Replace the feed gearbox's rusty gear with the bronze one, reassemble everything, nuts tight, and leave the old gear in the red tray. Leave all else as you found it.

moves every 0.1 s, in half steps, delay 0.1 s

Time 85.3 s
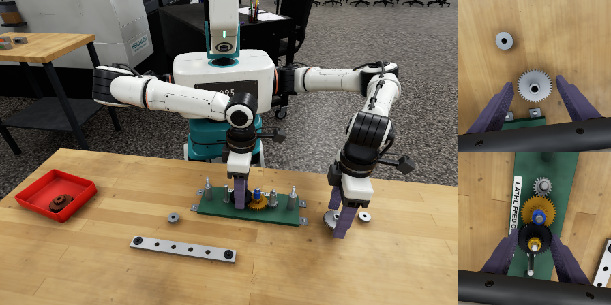C537 R505632374500600500482500402056e433559394 L563633353500600500482500402076e599569419

L500500500500500500460
L500500500500500500460
hold
hold
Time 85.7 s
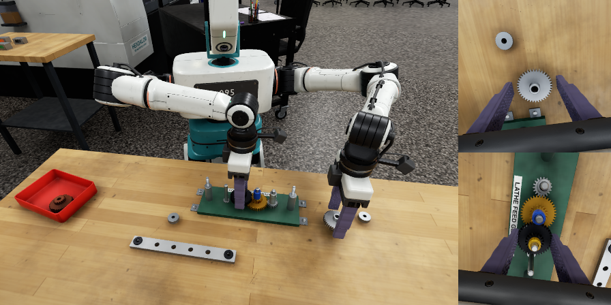C537 R505632374500600500482500402070e433559394 L563633353500600500482500402055e599569419

L500500500500500500460
R500496500 L500500500500500500490
R500478500 L500500500500500500490
R500458500 L500498500500500500490
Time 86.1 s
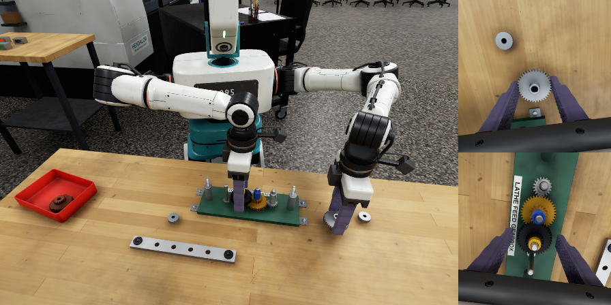C537 R505630374500600500482500402077e433558394 L563633353500600500482500402055e599569419

R500448500 L500492500
R498448498500500500474 L498482502
R485460487 L486458505e490476501
R468474472 L469438510e482466501
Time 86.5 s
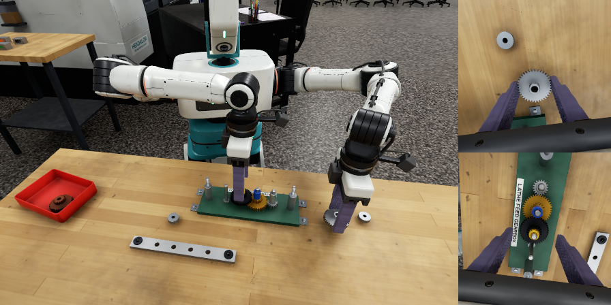C537 R504620373500600500482500402068e433554396 L562628354500600500482500402055e598567419

R449490453 L449428515e474464498
R437502442 L437426520e466462496
R432510438 L428428524e462462496
R432512438 L422438527e460466496
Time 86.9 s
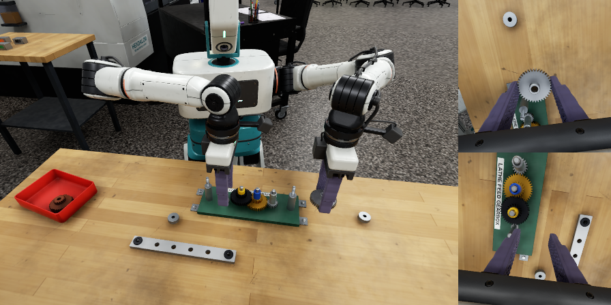C537 R491619361500600500482500402051e425556396 L548613358500600500482500402055e591559418

R434514438 L414460529e456472491
R434516438 L406482532e457480489
R436516440 L402496532e455486487
R439514444 L402506532e453490485
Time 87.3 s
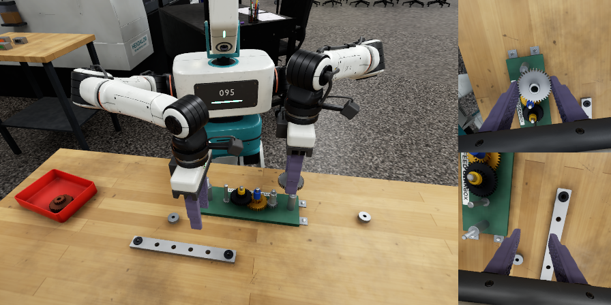C537 R476622347500600500482500402051e419561395 L528607365501600500482500402055e581554416

R453512455 L402512532e451492487
R466510470 L404512534e447494487
R483504485 L406512532e443496488
L410512531e442496490
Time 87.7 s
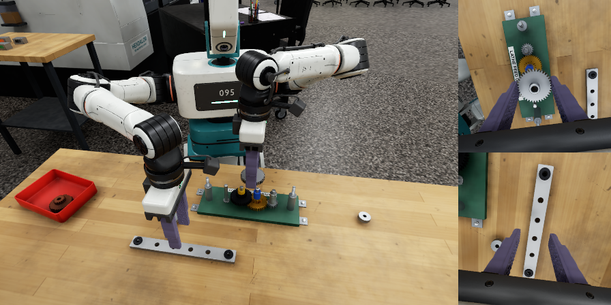C537 R468624340500600500482500402051e417563394 L506610372501600500482500402055e569552413

L428512524e452500491
L451512517e468500494
L475508509
R500500500
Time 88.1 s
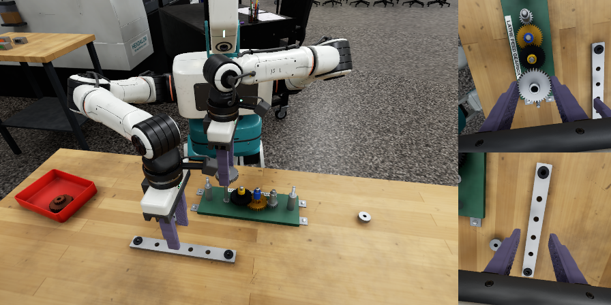C537 R469624340500600500482500402051e417563394 L495613376500600500482500402055e560552411

hold
hold
L500502500
L500506500
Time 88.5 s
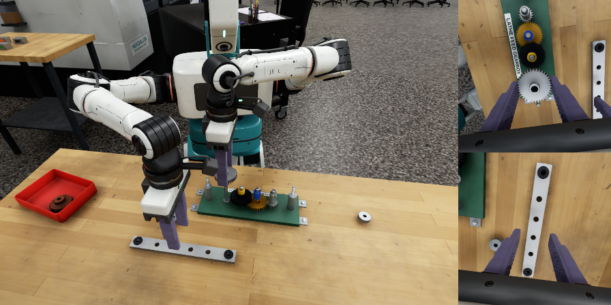C537 R469624340500600500482500402051e417563394 L495613376500600500482500402055e561552411

L500510500
L500512500
L500508500
hold
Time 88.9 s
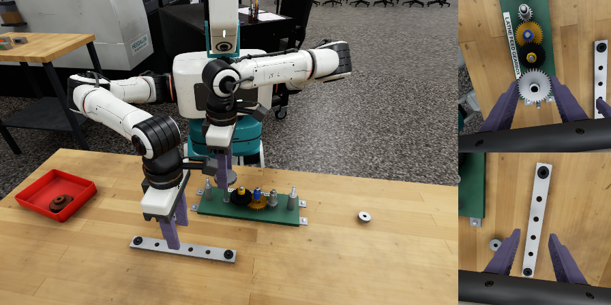C537 R469624340500600500482500402051e417563394 L495616376500600500482500402055e561553411

hold
R500522500 L500518500
R500544500 L500538500
R500554498 L500546500
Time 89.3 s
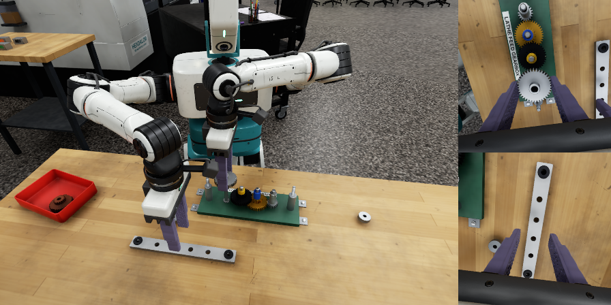C537 R469629340500600500482500402051e416565393 L495620376500600500482500402055e562555410

R500552500 L500544500e506514494
R500542500 L500536500e504510496
R500528500500498500460 L500528500500500500521e502510496
R500514500500498500460 L500514500
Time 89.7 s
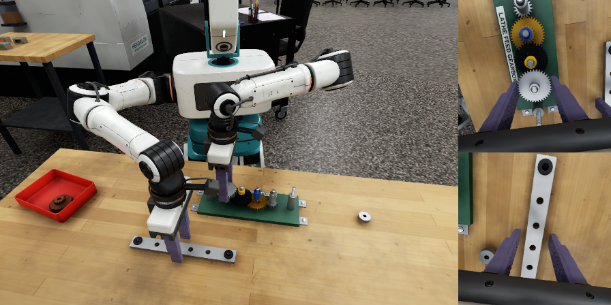C537 R468638340500600500482500402051e415568392 L495628376500600500482500402055e562558408

R500504500500500500460
R500500500500500500464
hold
hold
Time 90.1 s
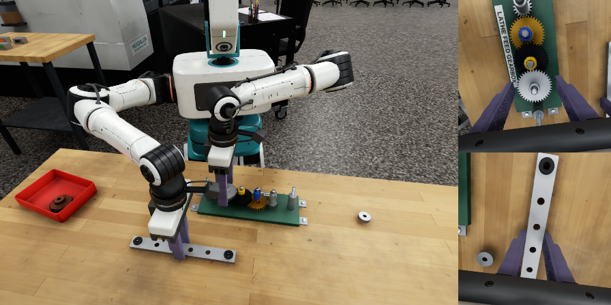C537 R468639340500600500483500402030e415569392 L495629376500600500482500402076e562559408

L500498500
L500484500
L500468500
L500462500
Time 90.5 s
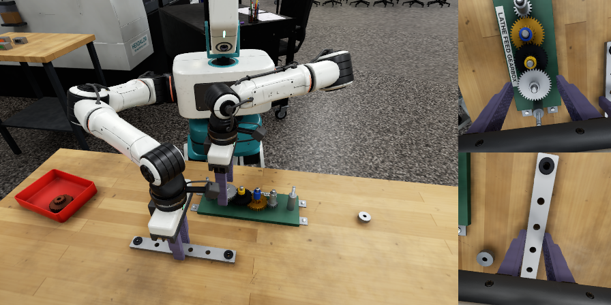C537 R468639340500600500483500402030e415569392 L495625376500600500482500402076e562557409

L502458500
L504446500
L514440497500494500470e503472516
R500492500 L549458491500476500500e533476520
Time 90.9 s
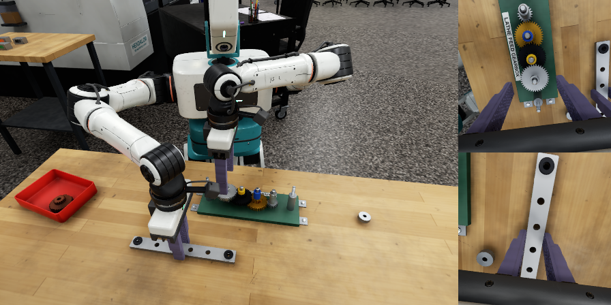C537 R468639340500600500483500402030e415569392 L496614375500600500484500401076e562553411

R504482502 L583482485500456500500e563486520
R519464513 L599498482500448500500e573494520
R536454528 L599500482500450500500e571498522
R555450543 L599500482500450500500e565502524
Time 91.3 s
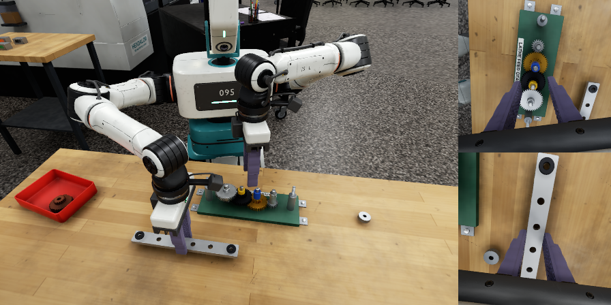C537 R473632343500600500483500402030e417566393 L516612372499600500519500402046e577551416

R569452554e529462510 L601500482500450498500e559502526
R575454559 L601500482500450498500e554502527
R574454561 L599500482500450500500e550504527
R574454561 L597502482500450500500e546506527
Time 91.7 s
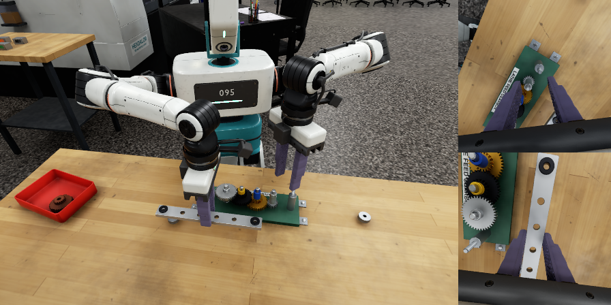C537 R488622355499600500483500402030e425558395 L538612368499600500556500417046e590552422

R575456559 L597504482500450498500e543508525
R575462559 L597512482500450498500e541512523
R573472557 L595526482500452500500e539516520
R559486546 L589540483500456500500
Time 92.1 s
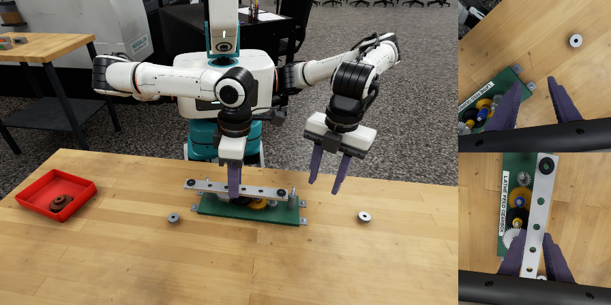C537 R505614368499600500483500402030e436553397 L560615364499600500583500444046e600555427

R540498533 L585548485500458498500
R521502517 L583552485500458498500
R508500506500500498500 L577550485500460500500
L561540488500470500500e516516507
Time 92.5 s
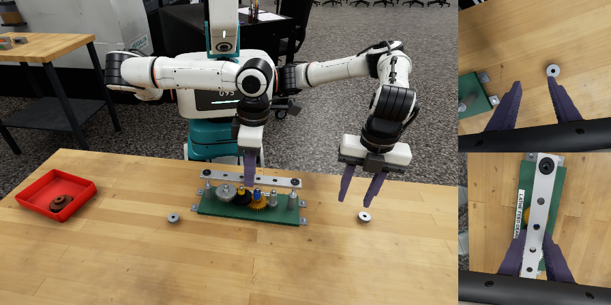C537 R511614373500600500483500402030e440552398 L578626360499600500596501473046e607561430

L545528493500478498500
L522512495498488498500
hold
L500500500500500500500
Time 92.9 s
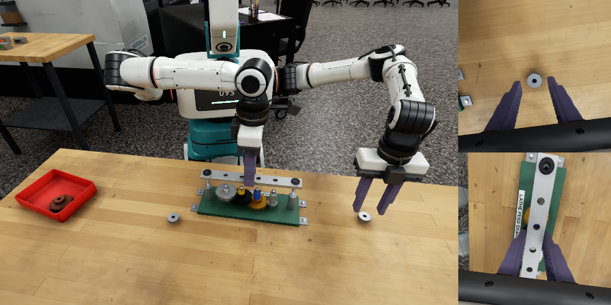C537 R511614373500600500483500402030e440552398 L584630359500600500599500483046e608562431

hold
hold
R498504500
R498508500
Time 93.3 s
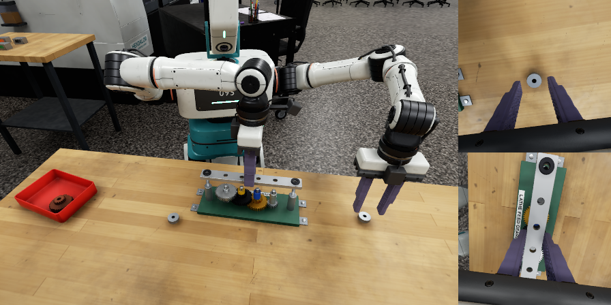C537 R510615373500600500483500402030e440552398 L584630359500600500599500483046e608563431

R498510500
R500512500
R500508500
hold
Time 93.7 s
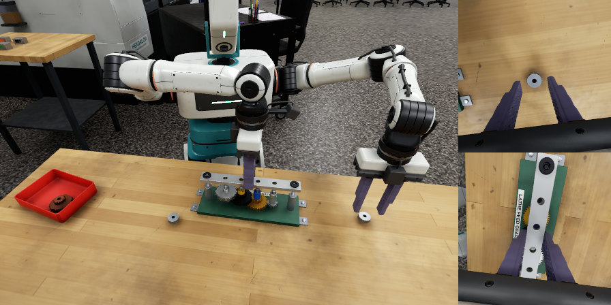C537 R510617373500600500482500402030e439553397 L584630359500600500599500483046e608563431

hold
R500512500 L498522500
R500524500 L498542500
R500528500 L500542500
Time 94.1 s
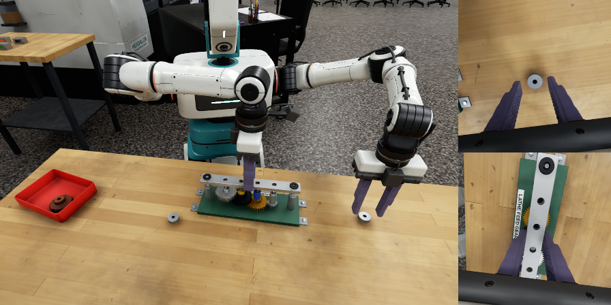C537 R510620373500600500483500402030e439554396 L584635359500600500599500483046e608564430

R500522500 L500530500
R500512500 L500516500
hold
L500500500
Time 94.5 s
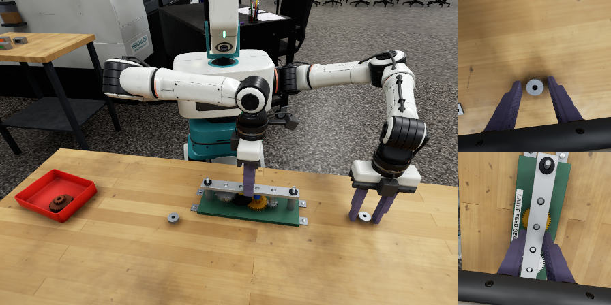C537 R510623373500600500483500402030e439555396 L584639359500600500599500483046e609566430

hold
R500502500500500500521 L500500500500500500460
L500500500500500500460
L500500500500500500460
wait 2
L500498500500500500470
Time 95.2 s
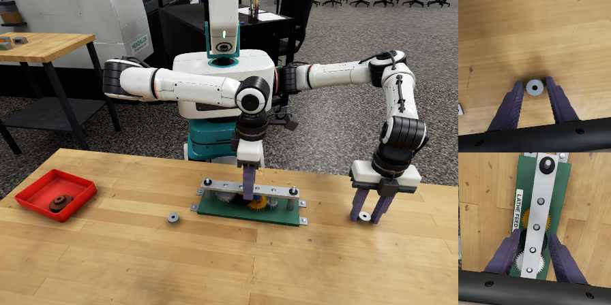C537 R510623373500600500483500402051e439556396 L584639359500600500599500483028e609566430

R500496500
R500486500 L500492500
R496476500500498500496 L500482500500494500500
R476470497500486500500 L500470500500456500500e492478504
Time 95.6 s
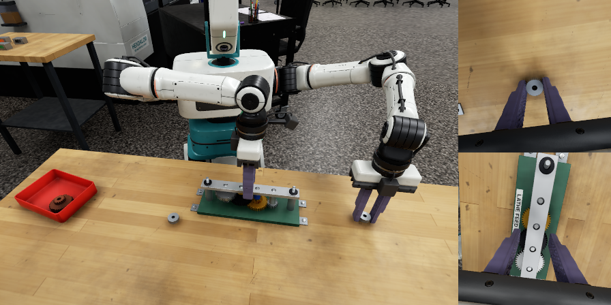C537 R510621373500600500483500402051e439555396 L584638359500600500599500484028e609566430

R451466489500470500500 L500462500500416500500e488470503
R425472483500452500500 L498458500500398500500e490474503
R409482480500440500500 L500458500500396500500
R401492478500436500500 L500460500500396500500
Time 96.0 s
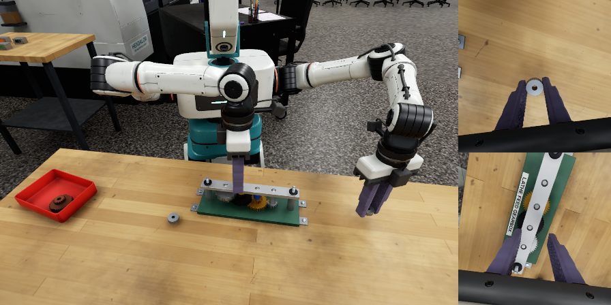C537 R500615371500600500505500400047e430554397 L584630359500600500594500535028e607561431

R401500478500434502500 L500460500500396500500
R403518478502436502500e423526509 L500460500500398500500
R409536480502440502500e425532511 L500462500500408500500
R419552483500446500500e433538510 L500478500500444500500
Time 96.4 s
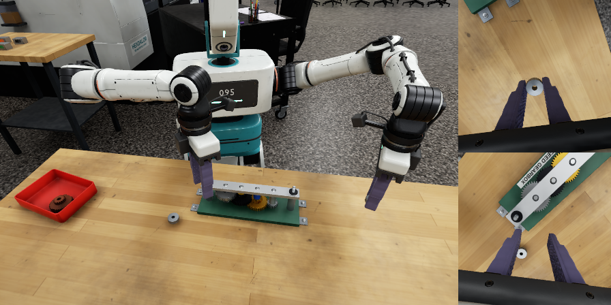C537 R476617365500600500556500417047e407561398 L584620359500600500533500595028e604555432

R429560484500454500500
R445552487500464502500 L500502500500498500500
R460536492500474502500
R480518495500486502500
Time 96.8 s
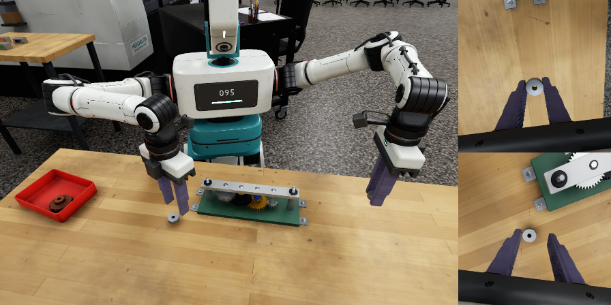C537 R462628362500600500580500439047e396569400 L584619359500600500517500599028e604555432

R494506500
hold
hold
R500520498
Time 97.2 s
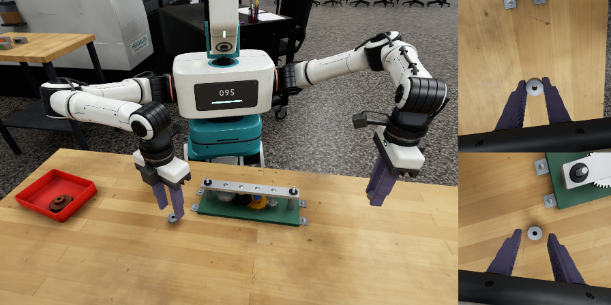C537 R460630362500600500582500443047e396569400 L584619359500600500517500599028e604555432

R502540498
R500542500
R500532500500500498460
R500518500500500500460
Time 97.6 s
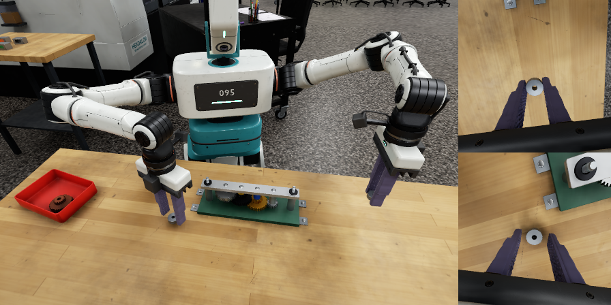C537 R460637362500600500582500443047e395573400 L584619359500600500517500599028e604555432

R500504500500500500460
hold
R500498500500500500468
R500500500
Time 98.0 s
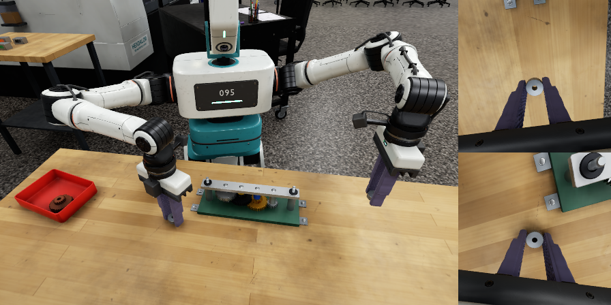C537 R460639362500600500582500443029e395573399 L584619359500600500517500599028e604555432

R500498500 L496498502
R500492500 L474496504
R502482502500498500500 L447492509
R510464507500486500500 L421488515
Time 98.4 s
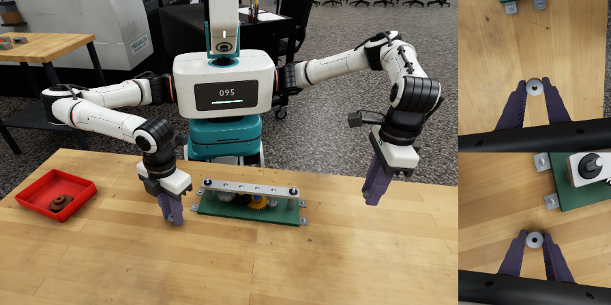C537 R460637362500600500582500443029e395572400 L578618360500600500517500599028e603554431

R519448513500472500500 L405484518
R533438524500454500500 L399484520
R542434531500438500500e530466496 L397486520
R548432533500432500500 L397486520
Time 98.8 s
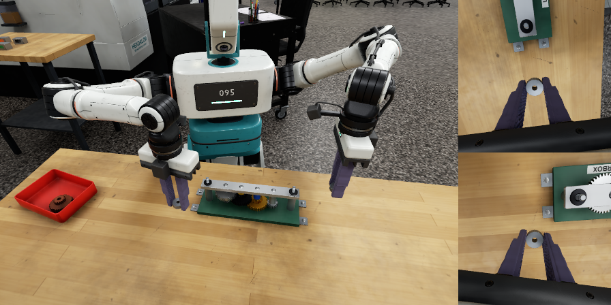C537 R466626366500600500594500467029e398569399 L559615364501600499517500599028e598550429

R550434535500430500500 L403488520e453476483
R552454537500426500500 L423496515e461482488
R554476537502424500500 L445504511e473492490
R546494533502434500500 L474504504
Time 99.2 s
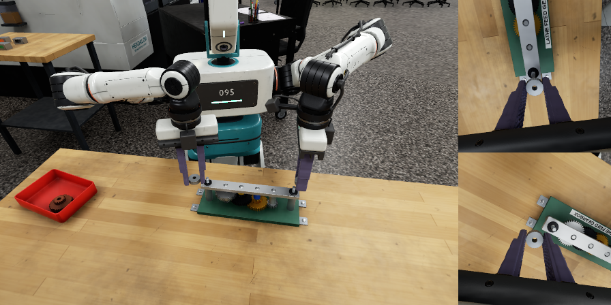C537 R477614374500600499598500522029e406562398 L540614368501600500517500599028e588546426

R533502524500452500500
R517502513500474498500 L498498500
hold
hold
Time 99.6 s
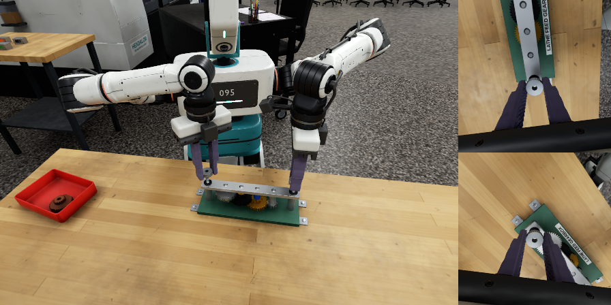C537 R483614378500600500586500551029e412563396 L538614368500600500517500599028e587545425

hold
R500504500 L502504500500498500500
R500510500 L500508498
R500514498 L500512498
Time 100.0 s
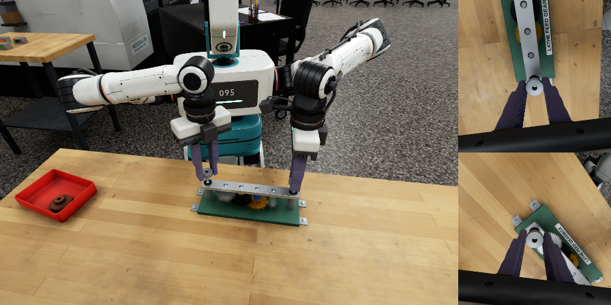C537 R483615378500600500586500550029e411564395 L538615368500600500516500599028e587546425

R500514498 L500516500
R500514500 L500516500
R498514500 L500516500
R498510500
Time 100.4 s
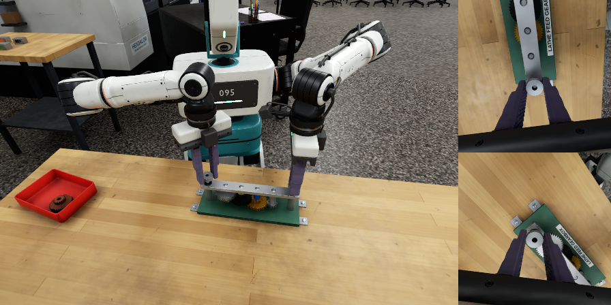C537 R483618378500600500586500550029e411565395 L538618368500600500516500599028e587547424

hold
R500502500500500502500
hold
hold
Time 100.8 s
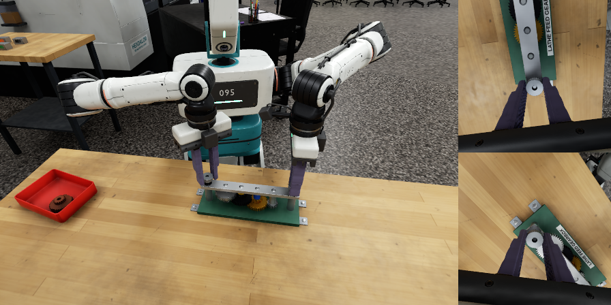C537 R483618378500600500586500550029e411565395 L538618368500600500516500599028e587547424

R500504500500548500500e500486506 L498502500500548500500
R500504500500594500500 L498502500500594500500
R500504500500610500500 L498502500500610500500e511522489
R500504500500612500500 L498502500502612500500
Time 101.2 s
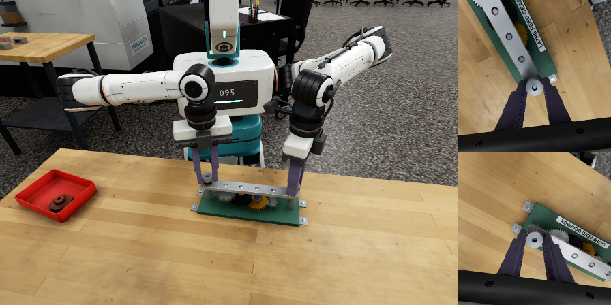C537 R483618378500600500600500508029e411563396 L538618368500600500557500582028e589549423

R500504500500612500500 L498502500502612500500e509522491
R500504500500612500500 L500502500500612500500
R500504500500612500500e503472512 L500502500500612500500e509520491
R500504500500612500500 L500502500502612500500
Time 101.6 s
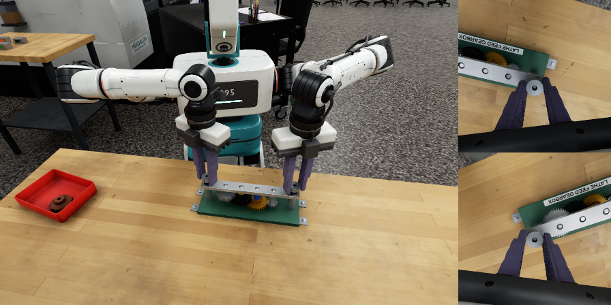C537 R483618378500600500572500430029e411559398 L538618368500600500599500511028e591554421

R500504500500612500500 L498502500502612500500e505520490
R500504500500612500500 L498502500500612500500
R500504500500612500500e505472516 L500502500500612500500e504518492
R500504500500612500500 L500502500500612500500
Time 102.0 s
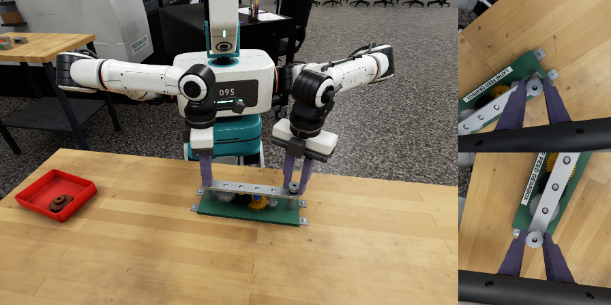C537 R483618378500600500484500401029e412551402 L538618368500600500566500425028e592559419

R500504500500612500500 L500502500500612500500e502518492
R500504500500612500500 L500502500500610500500
R500504500500612500500e511470519 L500502500500610500500e500516494
R500504500500610500500 L500502500500610500500
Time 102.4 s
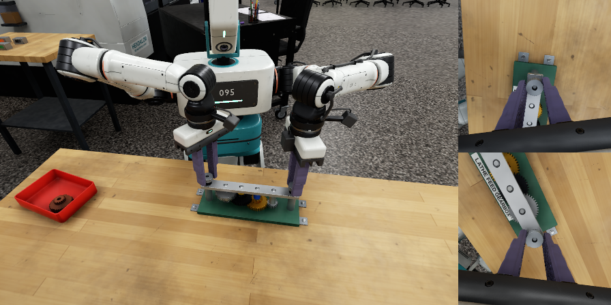C537 R483618378500600500422500438029e413547405 L538618368500600500498500400028e593562418

R500504500500610500500 L498502500500612500500e500514494
R500504500500612500500 L498502500500612500500
R500504500500612500500e518466525 L498502498500610500500
R500504500500612500500 L500502500500610500500
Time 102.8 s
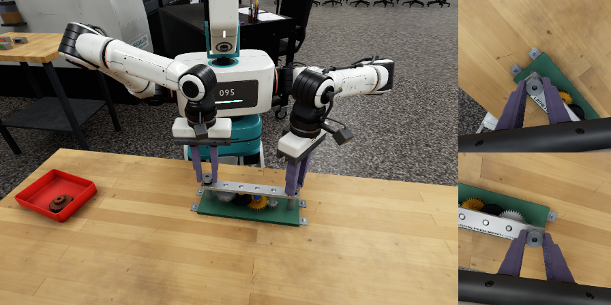C537 R483618378500600500401500517029e415541409 L538618368500600500424500435028e593566416

R500504498500612500500 L498502500500612500500e500512496
R500504498500612500500e517480519 L498502500500612500500
R500504498500612500500e513484515 L498502498500610500500
R500504498500604500511 L498502500500602500512
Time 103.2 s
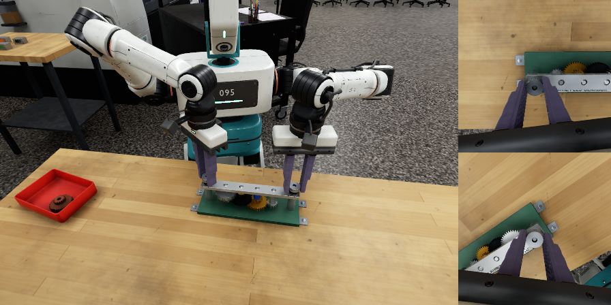C537 R483618378500600500457500590029e420533415 L538618368500600500403500524028e593569415

R500504498500564500500 L498502500500564500500
R500504498500522500500 L498502500500524500500
hold
hold
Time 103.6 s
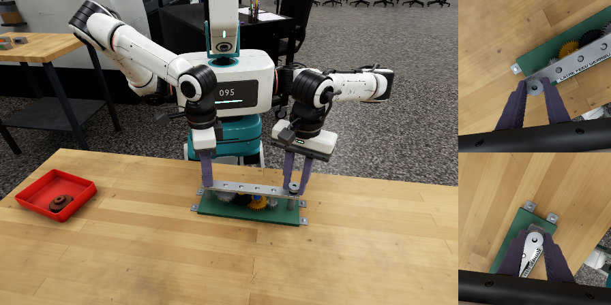C537 R483619378500600500485500599040e422532417 L538619368500600500414500552040e593571415

hold
R500498502500490500500 L502500500500490500500
R500498502500450500500 L502500498500450500500e502492504
R500500500500406500500 L500500498500406500500
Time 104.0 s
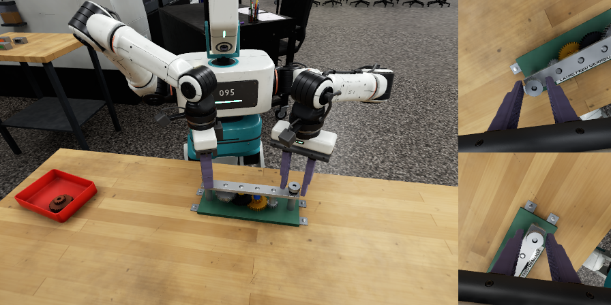C537 R483619378500600500469500595040e421533416 L538619368500600500407500537040e593570415

R500502498500386500500 L500498500500386500500e500484506
R500500498500384500500 L500500500500382500500
R500500500500384500500 L500500500500382500500e500484506
R500500500500382500500 L500500500500382500500
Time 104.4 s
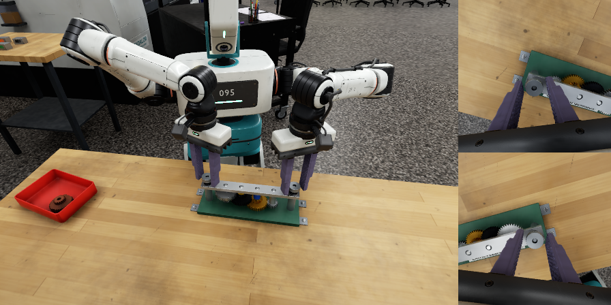C537 R483619378500600500407500536040e416540409 L538619368500600500413500451040e593567416

R500500500500382500500 L500500500500382500500e498486504
R500500500500384500500 L500500500500384500500
R500500500500384500500e489526483 L500500500500384500500e498480508
R500500500500382500500 L500500500500382500500
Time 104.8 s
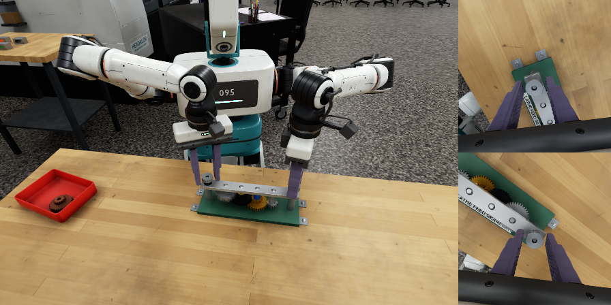C537 R483619378500600500413500450040e413547404 L538619368500600500483500401040e593563417

R500500500500382500500 L500500500500382500500
R500502500502384500500e493526484 L500500500500382500500e496480508
R500500500502384500500 L500500500500382500500
R500498500500382500500 L500498500500384500500
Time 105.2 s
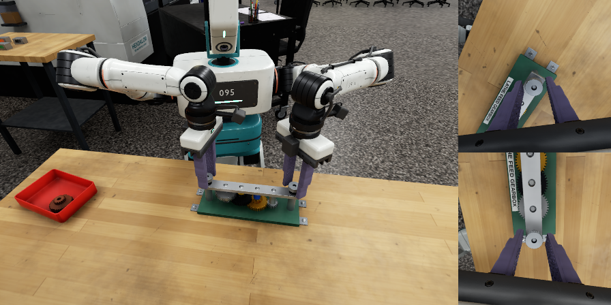C537 R483618378500600500485500401040e412553401 L538619368500600500567500426040e592559419

R500500500500382500500 L500500500500384500500e494480508
R500502500500384500500 L500500500500382500500
R500500502500384500500e499520490 L500500502500382500500e493478510
R500500500500382500500 L500500500500382500500
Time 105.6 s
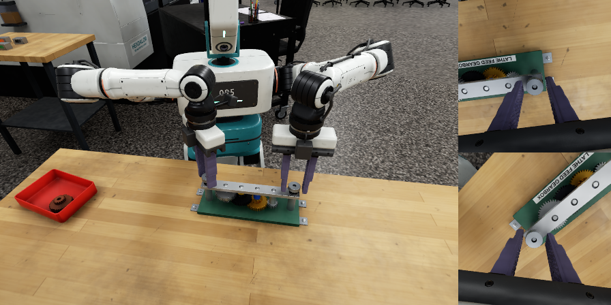C537 R483619378500600500568500427040e411559398 L538619368500600500600500506040e591555421

R502500500500382500500 L500498500500384500500e489476509
R500502500500384502500 L500500500500384500500
R500500500500384502500e502518492 L500500500500382500500e491476511
R500500500500382500500 L500500500500382500500
